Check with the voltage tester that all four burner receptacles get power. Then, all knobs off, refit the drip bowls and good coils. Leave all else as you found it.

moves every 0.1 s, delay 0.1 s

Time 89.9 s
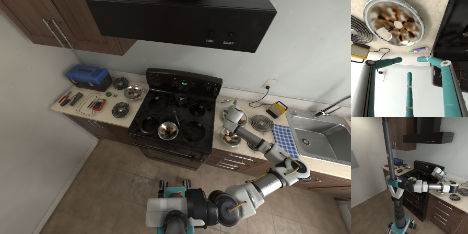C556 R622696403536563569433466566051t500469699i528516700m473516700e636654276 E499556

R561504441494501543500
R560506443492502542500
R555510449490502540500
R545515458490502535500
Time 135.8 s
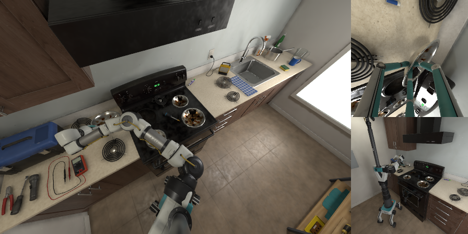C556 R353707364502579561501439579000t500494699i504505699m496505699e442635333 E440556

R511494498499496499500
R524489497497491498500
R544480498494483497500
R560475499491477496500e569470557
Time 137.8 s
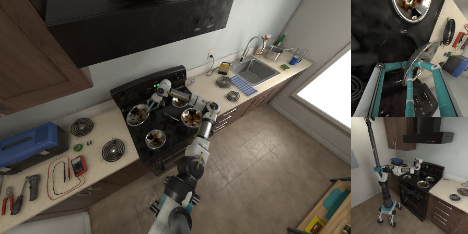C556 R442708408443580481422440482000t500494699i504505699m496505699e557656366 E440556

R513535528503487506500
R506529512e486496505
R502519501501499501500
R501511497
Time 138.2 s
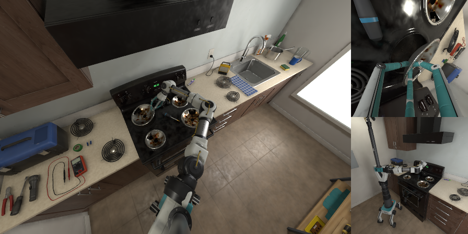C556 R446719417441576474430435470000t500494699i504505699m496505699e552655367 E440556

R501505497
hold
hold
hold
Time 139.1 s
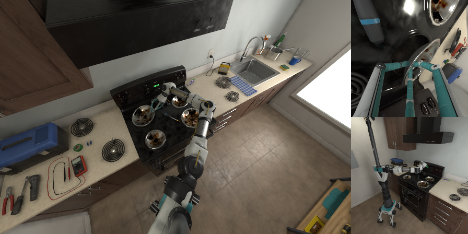C556 R446724417440576474431435470000t500494699i504505699m496505699e552656368 E440556

R500531500
R502530500
R503525499
R502516498t500508497i491493495m510493495
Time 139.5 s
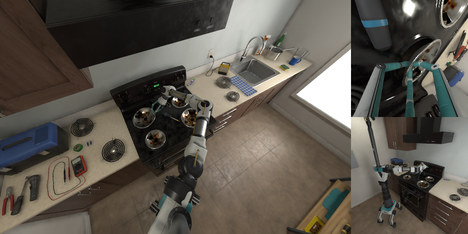C556 R446735418440575472432434469000t500494699i504505699m496505699e548656369 E440556

R501506498501500500500t500499500i500501500m500501500
R501498498i501501500m499501500
R503493499t500499500i501501500m499501500
R505492500t500499500i501501500m499501500
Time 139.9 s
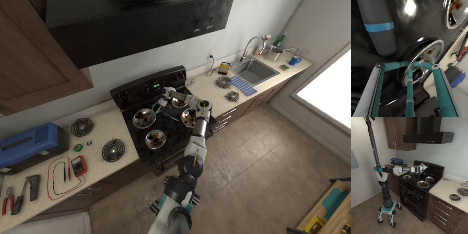C556 R446738418440575473432434469004t500491699i505506699m494506700e548657370 E440556

R507492501t500498500i502501500m498501500
R508491501t500492500i508503500m492503500
R510489502t500485499i513505500m488505500
R510485502t500485499
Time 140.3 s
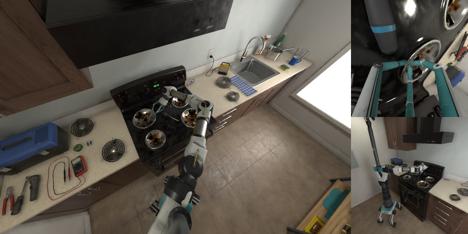C556 R448735419440575473432434469017t500484700i511508699m488508700e549657369 E440556

R509479502t500492500
R509469502t500502501i502500500
R510459502
R512456503t500504500
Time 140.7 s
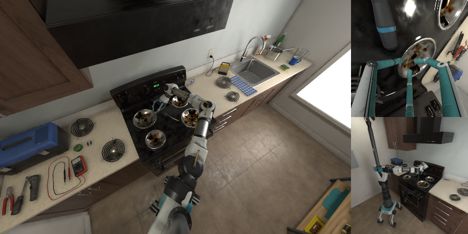C556 R452728420440575473432434469034t500475700i519511700m481511700e551657368 E440556

R510461502
R507473501
R503485499
hold
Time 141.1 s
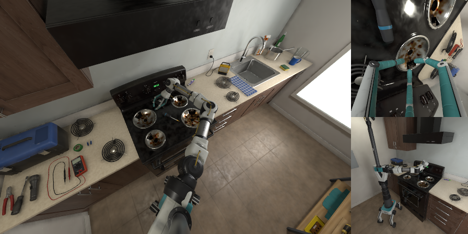C556 R454716422440575473432434469032t500477700i519511700m481511700e554656367 E440556

hold
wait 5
R493497488501501498500t500495500i505503500m495502500
R485497477501503496500t500489500i509506500m490505500
R472495461503505494500t500485500i513508500m487508500
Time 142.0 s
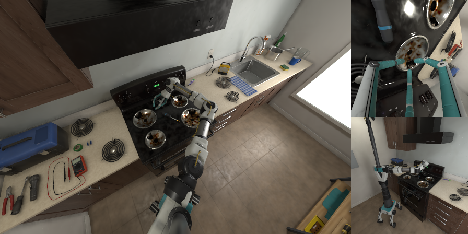C556 R454716422440575473432434469033t500477700i520511700m481512700e554656367 E440556

R462495450504507491500t500484500i514508500m486508500
R454494440504507490500t500484500i515508500m485508500
R450495435504508489500t500484500i515508500m485508500
R448495432505509489500t500484500i515508500m485509500
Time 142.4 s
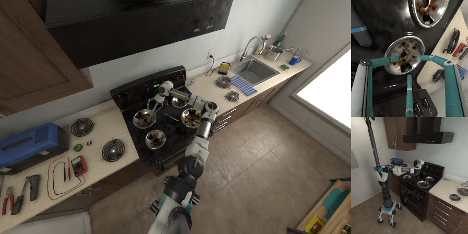C556 R443715407446582480423443472077t500455700i538522700m462522700e556656366 E440556

R447495432505509489500t500484500i514508500m485509500
R447495432505509489500t500484500i514509500m486509500
R447495432505510489500t500484500i514509500m486508499
R448495432506510490500t500484499i515508499m486508499
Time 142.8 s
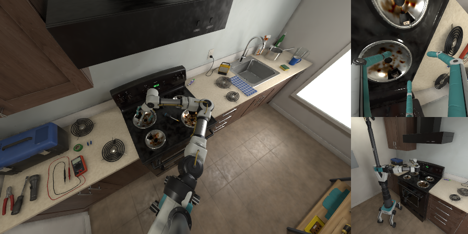C556 R425714385457590490413456477122t500432700i558533700m442534700e546654370 E440556

R448495432506510490500t500484499i515508499m485508499e431463507
R448496433506510490500t500484500i514508500m485508500e421456501
R448495434507510490500t500488500i510506500m489506500e414456494
R448496432507510490500m495503500e410467487
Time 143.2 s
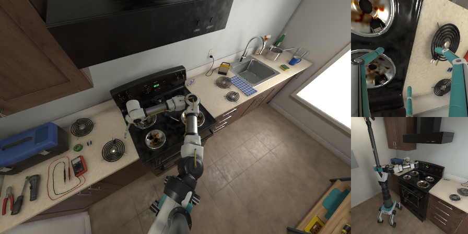C556 R408713363468595501406468485169t500409699i579545699m421545699e522644374 E440556

R449496432507510490500t500499500e407472478
R448496432507510491500e406474468
R449497434507510491500e407479459
R452502438507509492500e415488455
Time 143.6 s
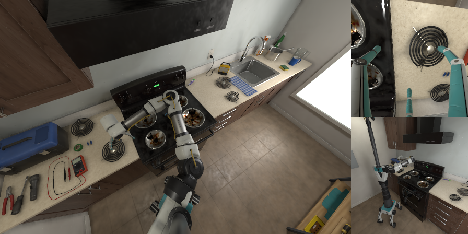C556 R391713342481597512402481495175t500403699i583548699m416548699e489632367 E440556

R457507447506508493500e427495455
R471515466
R485519486502502498500
R497518500
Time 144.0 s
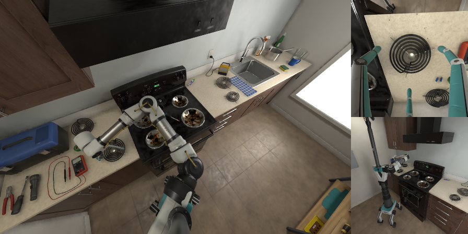C556 R377715325492598521400491503175t500404699i583548699m416548699e463629353 E440556

R501512503
R500505501
hold
R500500498
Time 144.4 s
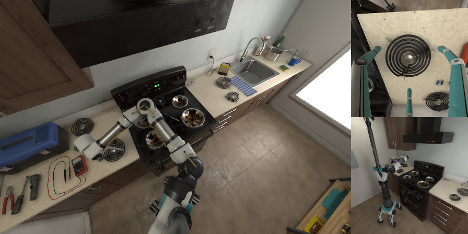C556 R375720325492597521400491504175t500404699i583548699m416548699e461632353 E440556

hold
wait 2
Rt500495498i504502498m496502498
Rt500486493i512507493m488507493
Rt500478488i519511487m481511487
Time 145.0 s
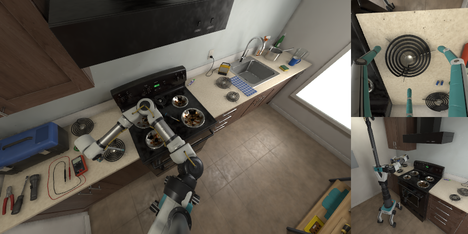C556 R375721325492597521400491504175t500402699i584548699m415549699e460632352 E440556

Rt500479487i519511486m482511486
Rm488507490
Rt500495496
Ri502501498
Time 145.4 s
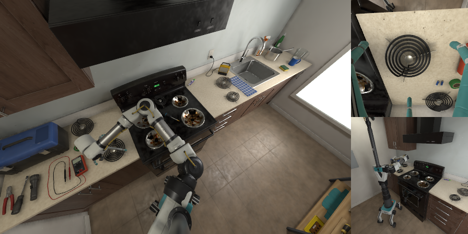C556 R375721325492597521400491503175t500376684i606561684m394561684e460632352 E440556

hold
R500500499500501500500t500503501i497499501m503498501
R500509501500502500500t500509504i492496505m508495505
R499519504500504500500t500513508i489494508m511494508
R498530507500504500500t500512508i491494507m510495508
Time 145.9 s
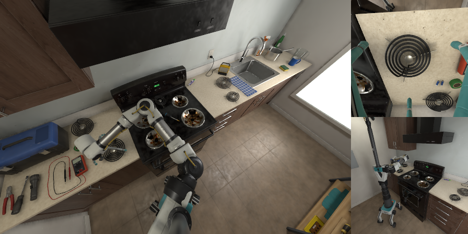C556 R375721325492597521401491504175t500380685i604560684m396560684e460632352 E440556

R497534508500503500500i494496505e496518502
R498532506500502500500t500504503i496497504m505497504e496515501
R499524504t500506502i494497503m506496503
R500514501t500501500i498499501m502499501
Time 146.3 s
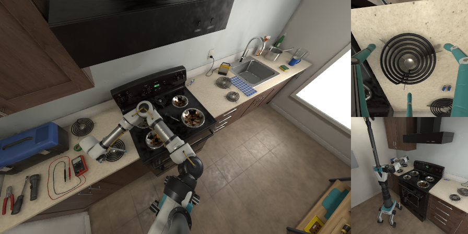C556 R374732328493598521401492508175t500392693i594554692m406554692e459638353 E440556

Rt500499500
hold
Rt500501501i499500501m501499501
Rt500507504i494497504m506496504
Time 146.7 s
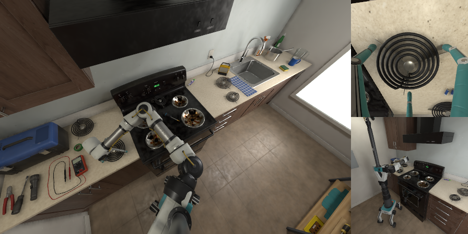C556 R374737329493598521401491509175t500394694i592553693m409553694e458640353 E440556

Rt500513506i491495506m509495506
Rt500512504i491494504m509495504
Rt500499499i491495502m498501499
R500499499t500502501i497498501m505497502
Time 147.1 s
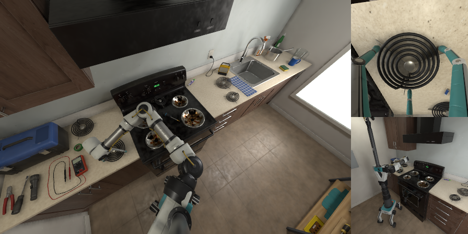C556 R374736329493598521401491509175t500402698i584549698m414550697e458640353 E440556

Rt500511504i488493505m516490506
Rt500521506i478488507m527485508
R501497499t500523506i474485507m528484508
R500488499t500521506m527483508
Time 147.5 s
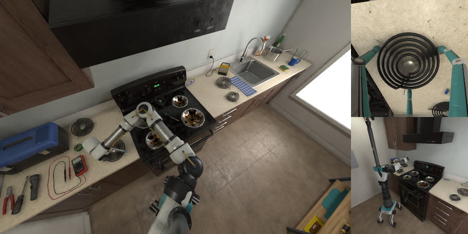C556 R374736329493598521401491509175t500403698i583549698m415550698e458640353 E440556

R500475499
R500456499
R501443498i474485507
R501446498e506476497
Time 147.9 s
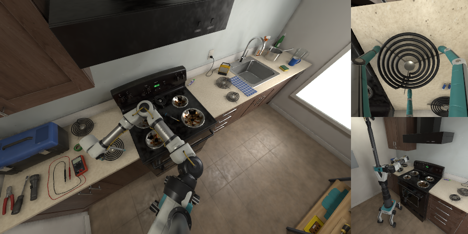C556 R374730329493598521401491509175t500403698i584548698m416550698e460637353 E440556

R500456497e504480496
R500474498e502488497
Re502494499
hold
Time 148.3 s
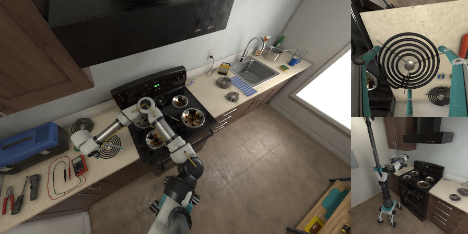C556 R374714329493598521401491509175t500403698i584548698m416550698e462629352 E440556

hold
hold
R512498503
R526498509499501500500
R547499518498502500500i473485507m526482507
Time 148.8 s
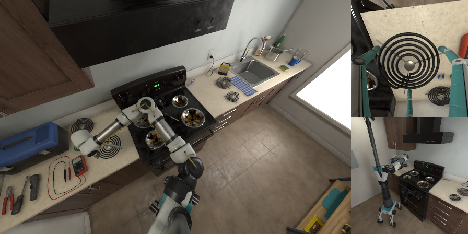C556 R375714329493598521401491509175t500403698i584548698m416550698e462629352 E440556

R562499524498503499500
R574500528497504499500e566503535
R578500530497504498500e574505533
R578500534497504498500e580509530
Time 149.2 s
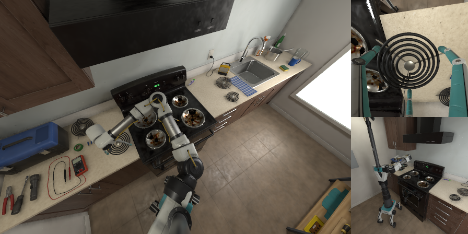C556 R394714337494598519401492512175t500403698i583549698m415549698e480629363 E440556

R575501540497504498500e582516525
R568501549497505498500e581519519
R564501556497505498500e580524513
R561500559497505498500e577526507
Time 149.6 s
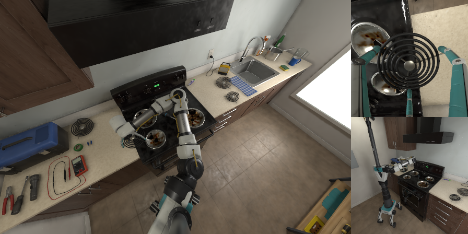C556 R420715350496599515402493517175t500403698i583549698m415549698e507633372 E440556

R563501557497504498500e577531502
R567500553497504499500e576531495
R570500549498504499500
R573500544498504499500
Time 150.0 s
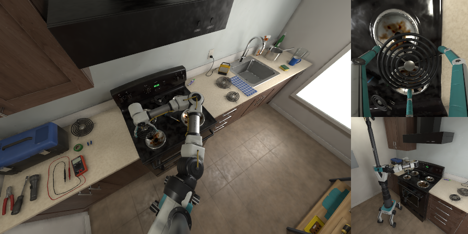C556 R441717369498599511403495522175t500403698i583549698m415549698e534643373 E440556

R576500539498503499500
R579500534498503499500
R581500529498503499500
R582499523499504498500
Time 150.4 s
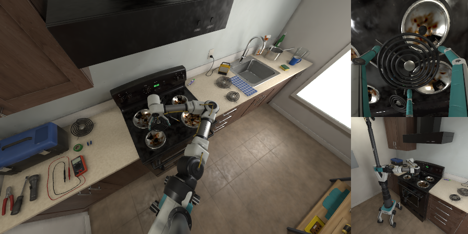C556 R467717384498600507403496526175t500403698i583549698m415549698e559657365 E440556

R583500518498504498500
R585500512498504498500e551530457
R586500507498504499500e552515452
R587500503498504499500e554497447
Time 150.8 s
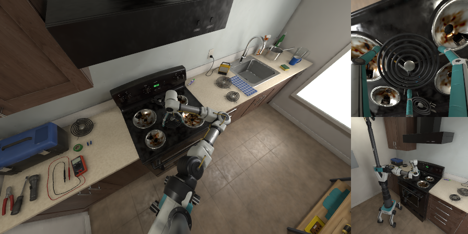C556 R492718390499600505405497530175t500403698i583549698m415549698e578670352 E440556

R587500501497504498500e552479446
R586502501497504498500
R580507503497504499500
R561521503
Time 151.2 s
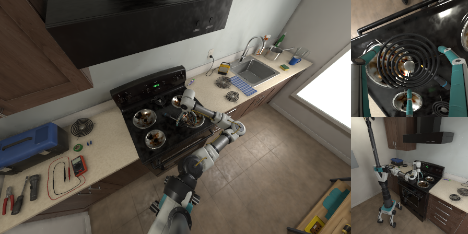C556 R525720392499600501406499534175t500403698i583549698m415549698e595667334 E440556

R539534502499502499500i475484507
R517536502
R505527503
R500515504
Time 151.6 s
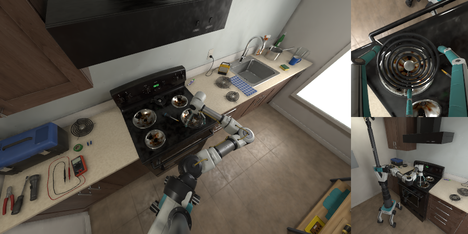C556 R542730393500600499407500537175t500403698i583548699m415549698e601667323 E440556

R499508504
hold
hold
hold
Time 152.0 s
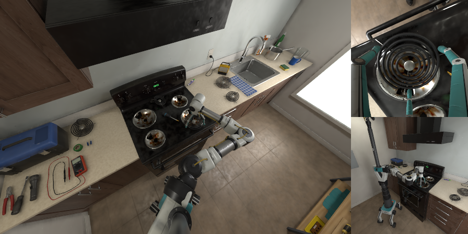C556 R542734395500600499407501537175t500403698i583548698m415549698e601667324 E440556

hold
hold
hold
R499497500
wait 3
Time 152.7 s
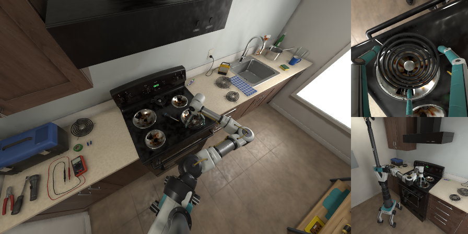C556 R542734395500600499407501537175t500403698i583548698m415549698e601667324 E440556

hold
R498502506500499500500i474485507m525482508
R496507513499498500500
R496508518
R497505518
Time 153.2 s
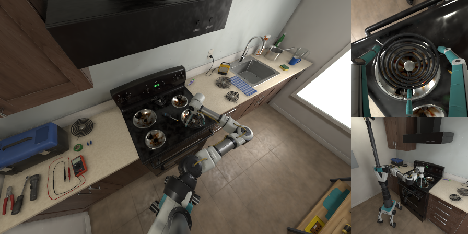C556 R541736398500600498407501536175t500403698i583548699m415549698e600667326 E440556

R499501515
R499498512i476485507m527483508
R499497510
R499497509
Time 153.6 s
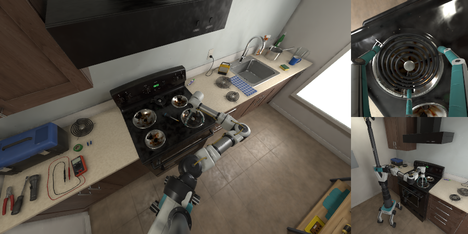C556 R541738403500600498407501536175t500403698i583549699m415549698e597666330 E440556

R499497506
hold
hold
hold
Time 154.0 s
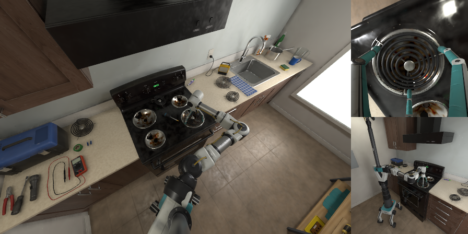C556 R541737406500600498407501536175t500403698i583549699m415549698e596665332 E440556

R500498502t499526506i469480507m533479508
R500498506t499542507i449469507m553467507
R500498509t499547507i443465506m559464506
R499499510i442464506m560463506
R499499509i441464506m560462506
